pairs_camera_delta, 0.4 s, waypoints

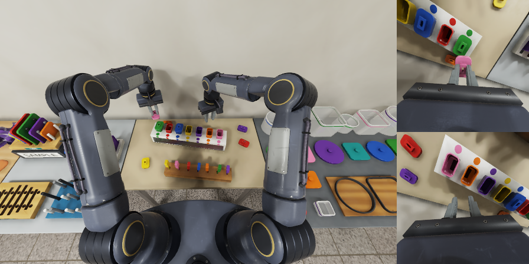R 58 -70 801, -1 58 81, -91 34 -25, 26. L -226 -101 801, 0 58 81, -96 23 -17, 15. Base. Camera 748, 0 -58 -81

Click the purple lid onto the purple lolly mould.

R: position x=+134 y=+5 z=+48 rotation rx=-0.3 ry=-15.0 rz=-21.4 | L: position x=+149 y=+32 z=-23 rotation rx=+0.0 ry=+6.4 rz=+8.6 grip=-15 | base forward=+0 left=+0 turn_left=+0.0
